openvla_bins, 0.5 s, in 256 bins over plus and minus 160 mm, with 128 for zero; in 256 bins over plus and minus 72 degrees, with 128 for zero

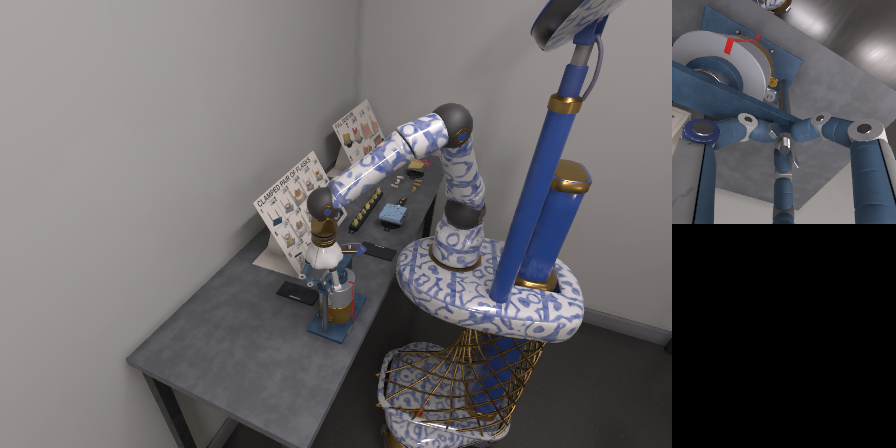R -29 161 1003, -1 82 58, -46 51 -73, 15, tips 0 -15 132, 14 8 132, -14 7 132. Base. Camera 902, 0 -82 -58

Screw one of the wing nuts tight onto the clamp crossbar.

128 128 129 127 209 185 1 128 128 128 128 128 128 128 128 128 128 128 128
